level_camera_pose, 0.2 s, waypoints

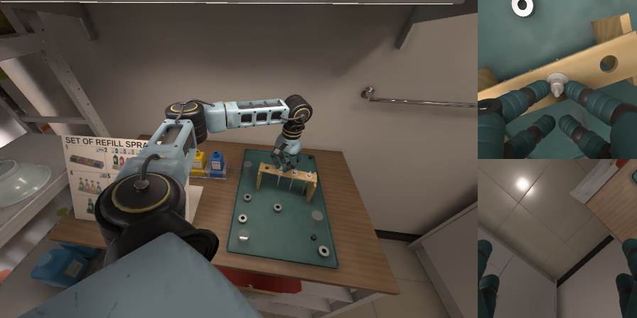R 503 253 40, 0 100 0, -58 0 82, 112, tips 19 -66 131, 19 66 131, -19 66 131, -19 -66 131. L 165 474 474, 0 100 0, -77 0 63, 11, tips 18 13 131, 19 -14 131, -19 -9 131, -19 9 131. Base. Head 55 43. Camera 607, 0 68 73, 100 0 0
R626563260500600500442500582112t500500500i500500500m500500500r500500500 L541618369500600500423500563011t500500500i500500500m500500500r500500500 B500500500 E500500

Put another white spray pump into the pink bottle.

L541618369500600500423500563012m500504501r500496501
